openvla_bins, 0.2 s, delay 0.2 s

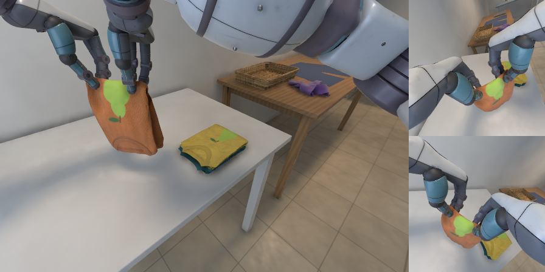R -165 -120 404, -21 78 58, 3 -59 81, 3, tips 20 48 152, 30 71 155, 6 73 155. L -258 -134 421, 19 83 52, -34 55 -76, 3, tips 24 -47 152, 30 -71 155, 6 -71 154. Base. Head 6 36. Camera 1242, 0 -81 -59

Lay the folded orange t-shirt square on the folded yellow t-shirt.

141 131 125 129 141 137 0 128 129 128 128 128 128 128 128 128 143 127 129 128 143 137 0 128 130 129 128 127 129 128 129 128 128 128 128 128 128
